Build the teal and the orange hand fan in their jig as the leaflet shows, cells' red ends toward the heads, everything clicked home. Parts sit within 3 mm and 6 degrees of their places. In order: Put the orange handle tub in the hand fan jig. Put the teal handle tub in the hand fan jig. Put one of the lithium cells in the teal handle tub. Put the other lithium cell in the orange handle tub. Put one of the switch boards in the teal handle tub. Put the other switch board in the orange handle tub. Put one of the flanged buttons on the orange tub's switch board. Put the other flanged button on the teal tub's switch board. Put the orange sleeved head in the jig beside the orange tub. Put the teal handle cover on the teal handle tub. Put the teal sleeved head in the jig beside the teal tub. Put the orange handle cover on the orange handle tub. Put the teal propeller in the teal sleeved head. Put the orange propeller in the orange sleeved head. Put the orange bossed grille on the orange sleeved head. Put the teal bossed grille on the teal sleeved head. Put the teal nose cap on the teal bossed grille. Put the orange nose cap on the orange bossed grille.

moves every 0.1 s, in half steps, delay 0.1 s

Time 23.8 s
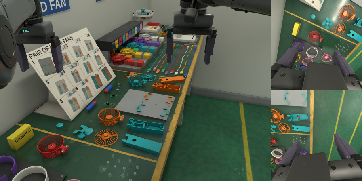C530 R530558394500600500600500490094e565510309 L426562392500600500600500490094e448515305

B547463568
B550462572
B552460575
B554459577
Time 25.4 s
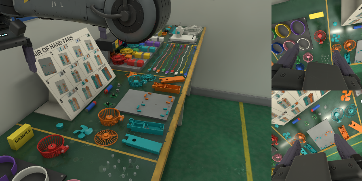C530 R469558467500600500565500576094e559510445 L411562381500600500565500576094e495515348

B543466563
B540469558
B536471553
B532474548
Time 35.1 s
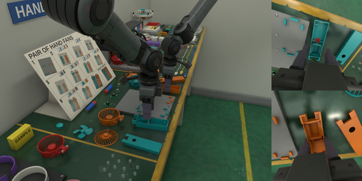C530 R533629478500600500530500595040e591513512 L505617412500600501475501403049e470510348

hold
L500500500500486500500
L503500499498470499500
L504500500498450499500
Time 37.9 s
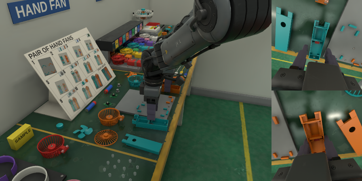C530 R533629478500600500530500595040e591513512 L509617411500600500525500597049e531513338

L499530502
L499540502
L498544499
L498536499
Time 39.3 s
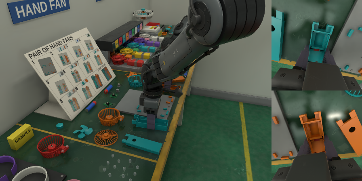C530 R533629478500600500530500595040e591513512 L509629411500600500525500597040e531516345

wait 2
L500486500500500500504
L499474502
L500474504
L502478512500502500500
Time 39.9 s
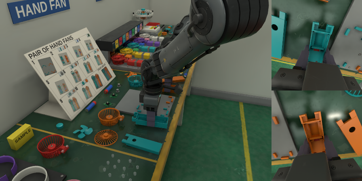C530 R533629478500600500530500595040e591513512 L508625411500600500525500597040e531516343

L501482520503502499500
L500484528504504500500
L501486537506506500500
L502490544506506500500
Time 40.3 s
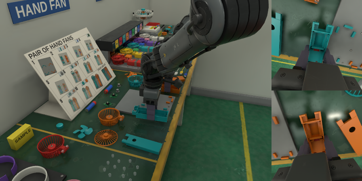C530 R533629478500600500530500595040e591513512 L509621416500600502527498596040e531516343

L505492553509508499500
L502492559509510499500
L501494552509508499500
L503494542507506498500
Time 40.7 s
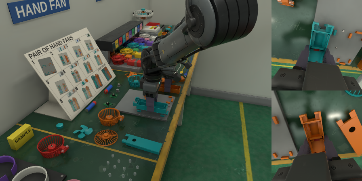C530 R533629478500600500530500595040e591513512 L509619428501600508533492594040e530518348

L502496522
hold
hold
hold
hold
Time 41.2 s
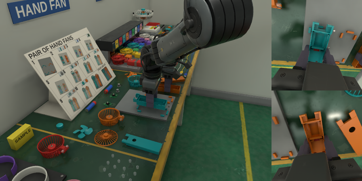C530 R533629478500600500530500595040e591513512 L510619432501599511535490593040e530519351

hold
L500510500
L502520501e493504508
L502522501
L500518500
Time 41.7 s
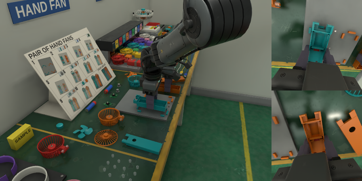C530 R533629478500600500530500595040e591513512 L510621432501599510535490593040e530519352

L500514500
L500510500
L503504499
L505502498
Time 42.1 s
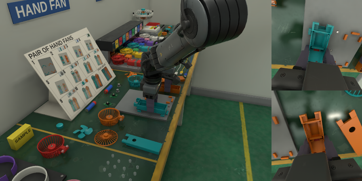C530 R533629478500600500530500595040e591513512 L510624432501599511535490593040e529520354

L505502498499500497500
L501502496
L502502494498500499500
L500502494496500499500
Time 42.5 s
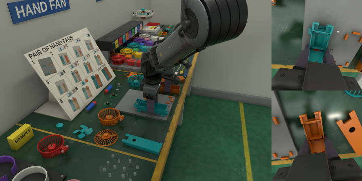C530 R533629478500600500530500595040e591513512 L510625432502599510535490593040e530520354

L501504496494500500500
L501506496490500503500
L501506498488500504500
L501506498488500502500
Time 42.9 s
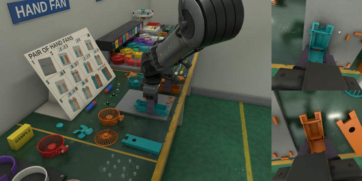C530 R533629478500600500530500595040e591513512 L510625431501600506535494593040e528521355

L500506500493500502500
L499506502
L499502502498500499500
hold
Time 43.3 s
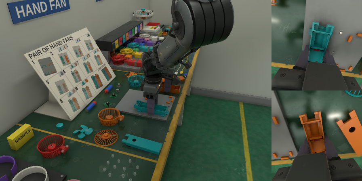C530 R533629478500600500530500595040e591513512 L510626432500600500535500594040e526522358

L500502500500500500500
hold
hold
L499502502500500500511
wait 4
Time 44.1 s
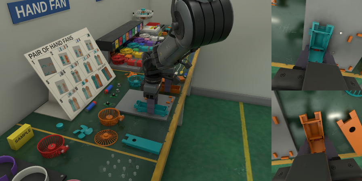C530 R533629478500600500530500595040e591513512 L510626432500600500535500594040e526522358

hold
R500498500 L500498500
R500486500 L500482500
R500474500 L500466500
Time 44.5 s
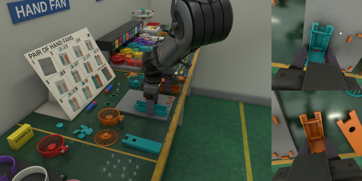C530 R533628478500600500530500595040e591513512 L510626432500600500535500594051e526522359

R496474494 L496460500
R493478486497502501500 L489462500500504500500
R486480475 L477468504500510500500
R481484467497502503500 L465478506500516500474
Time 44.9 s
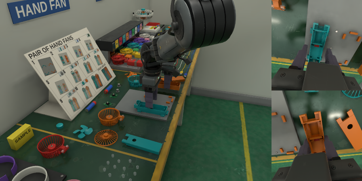C530 R532623476500600499531501595040e593512513 L509618432500600500537500593051e525521354

R473488459495502502500 L452486507500524500500
R469490453494504504500 L445492508500534500500
R462492440493504506500e479518477 L434498510500544500500
R460494433491504505500e474520473 L427502512500552500500
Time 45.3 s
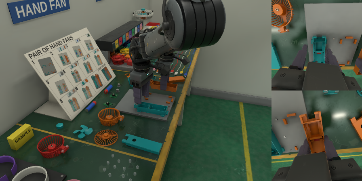C530 R526620466497600495533505594040e592514509 L498615434500600500557500582049e521522354

R464494443492504503500 L422504512500558500500
R475496460495502502500 L425504511500560500500
R487498480 L427504512500562500500
L427502512500562500500
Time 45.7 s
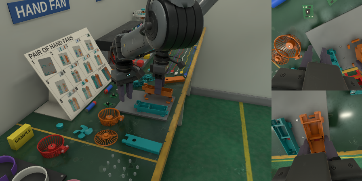C530 R519619455494599491535511593040e587517504 L481616437500600500587500550025e512524359

R500500500 L426502514500562500500
R502500501 L426504514500562500500
L422504512500560500500
L422502512500558500500
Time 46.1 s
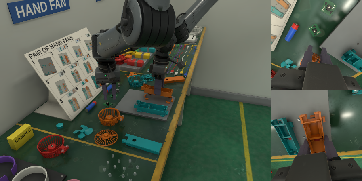C530 R519619455494599491535511593040e586518503 L464617439500600500600500503025e500524365

L424502513500550500500
L428502513500542500500
L442502510500530500500
L459502505500518500500
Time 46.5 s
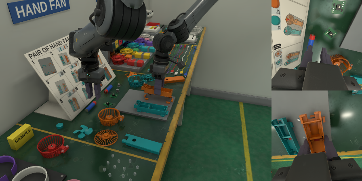C530 R519619455494599491535511593040e586517503 L448617443500600500595500467025e486522373

L482502502
L496500500
L500500500500500500500
hold
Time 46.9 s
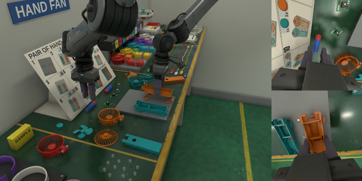C530 R519619455494599491535511593040e586517503 L444617443500600500593500462025e481521376

R500502500 L500502500
R500510500502500501500 L502514501
R500518500 L502528501
R499520502 L500536500
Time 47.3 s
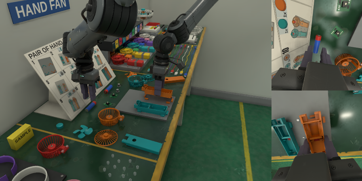C530 R519621455494599491535510593040e586518503 L444620443500600500593500462025e481521376

R499520502 L500538500
R500514500 L500534500
R501510498 L500528500500500500487
R504504500 L500516500
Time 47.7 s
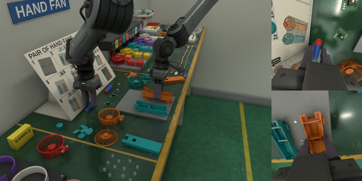C530 R519624455494599492535510593040e584519502 L444627443500600500593500462025e479520381

R507502498 L500504500
hold
R504502500499500497500
R506502502500500496500
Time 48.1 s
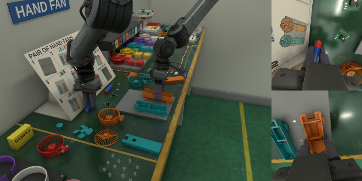C530 R520625455494599491535510593040e584519502 L444629443500600500593500462017e479520382

R505504504503500497500
R505504504506500496500
R504504501509500495500
R504506501510500496500
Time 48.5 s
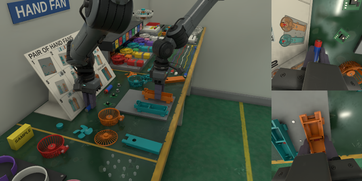C530 R520625455497600494535507593040e583519501 L444629443500600500593500462016e479520382

R502508501510500496500
R500508500508500497500
R500506500
R500504500502500501500
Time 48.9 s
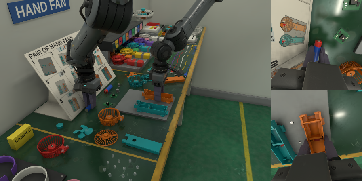C530 R520626455500600500535500594040e579521500 L444629443500600500593500462016e479520382

R500504500
hold
hold
R500500500500500500500
hold
hold
hold
R500500500500500500511
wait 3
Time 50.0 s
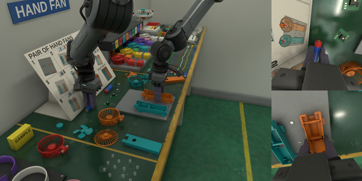C530 R520626455500600500535500594040e579521500 L444629443500600500593500462016e479520382

hold
hold
R500494500
R500478500
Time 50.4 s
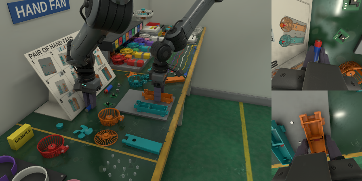C530 R520626455500600500535500594051e579521500 L444629443500600500593500462016e479520382

R498466499
R492462503500498500500
R483462506500492500500 L500494500
R469470513500484500500 L500476500
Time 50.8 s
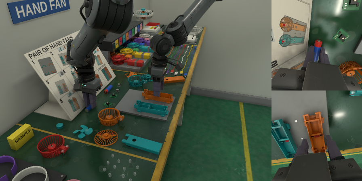C530 R518619455500600500534500594051e581520503 L444629443500600500593500462016e479520382

R455482517500474500474 L503462499
R443492520500464500500 L508456497500496500500
R432498525500454500500 L519460497500492500500
R426502529500444500500 L530470495500486500500
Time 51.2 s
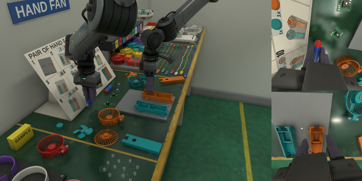C530 R508615460500600500511500599051e576521505 L446620443500600500593501464016e481521377

R424504530500438500500 L546480492500478500500
R425504533500434500500 L560488489500468500500
R426502529498432499500 L570494487500458500500
R426502529498432499500 L578496488500448500500
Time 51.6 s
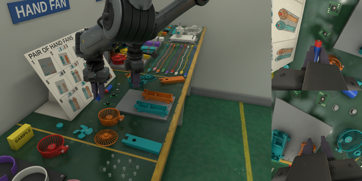C530 R491616467500600500463499593025e565524506 L457616440500600500599501484016e490523370

R424504530500434500500 L582498487500442500500
R423504532500434500500 L583500486500438500500
R421504531500438500500 L581500485500438500500
R421502531500446500500 L581500487500438500500
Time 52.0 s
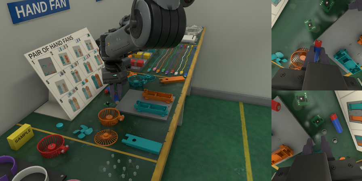C530 R474617474500600500422500562025e548524508 L475616437500600500596500529016e505524362

R429502528500456500500 L581500487500436500500
R446502522500470500500 L583500486500436500500
R465502512500482500500 L585500486500440500500
L588498485500442500500
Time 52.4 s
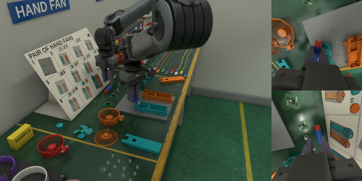C530 R460617479500600500407500537025e532522510 L493616434500600500571500571016e516523356

R497500503 L586500484500448500500
L579502486500458500500
L563506488500470500500
L537512493498484499500
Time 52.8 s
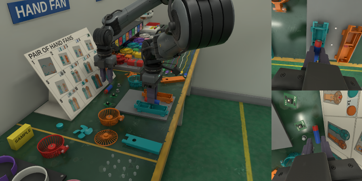C530 R459618480500600500406500535025e530521510 L511616431500600500540500591016e523521352

L518512498498492499500
L506506500
hold
hold
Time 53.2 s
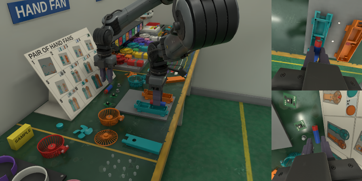C530 R459618480500600500406500535025e530521510 L515618430500600499535501594016e526520352

hold
R502514501 L497512501
R502530501 L498522499
R500538500 L500520500
R500542500 L502514501
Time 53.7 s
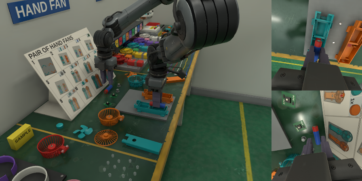C530 R459621480500600500406500535025e528521510 L515620430500600499535501594016e526521354

R500536500 L500510500
R500524500 L498504499502500501500
hold
hold
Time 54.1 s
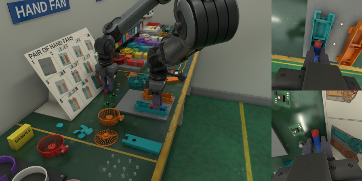C530 R459629480500600500406500535025e524520507 L515622430500600500535500594016e527521355

R500500500 L502500501
R502502501500500500487 L502500501500500500510
R500500500 L500500500500500500506
hold
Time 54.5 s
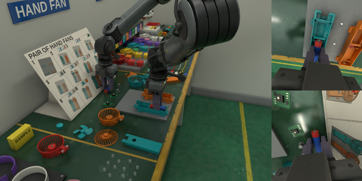C530 R459629480500600500406500535025e524520507 L515623430500600500535500594016e527521354

hold
hold
hold
hold
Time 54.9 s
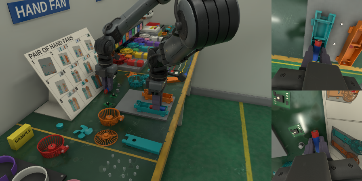C530 R459629480500600500406500535017e524520507 L515622430500600500535500594022e527521354

L500490500
L500482500500500500477
L500488500
hold
